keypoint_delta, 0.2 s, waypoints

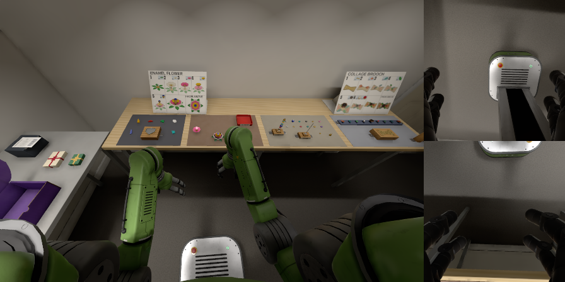R 91 624 313, 0 100 -1, -100 0 -6, 82, tips 18 -52 148, 18 45 147, -18 45 147, -18 -45 147. L -201 627 224, 0 100 0, 100 0 6, 126, tips 18 74 147, 18 -74 147, -18 -74 147, -18 74 147. Base. Camera 730, 0 78 63, 100 0 0

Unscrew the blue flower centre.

R500507510506500502493499501t500499499i500507499m500507499r500493499 L500500500
